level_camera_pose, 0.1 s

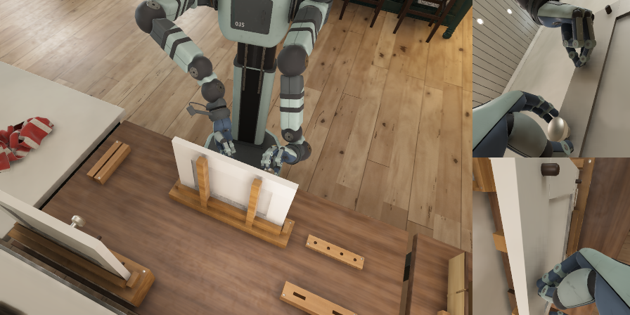R 4 713 511, 35 1 -94, 0 100 1, 0, tips 11 34 104, 19 38 104, 5 41 105, -9 35 51. L 120 721 469, -42 0 -91, 43 88 -20, 37, tips 13 -15 104, 20 -64 105, 5 -64 105, -8 -33 55. Base. Camera 1007, 3 81 58, 100 -4 0
R501678378535501406500600501000t500500500i500500500m500500500r500500500 L530680367458500409543588480037t500500500i500500500m500500500r500500500 B500500500

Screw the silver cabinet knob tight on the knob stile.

R501678377535501406500600501000t501503499i501502500m501498500 L530680367458500409540590481037
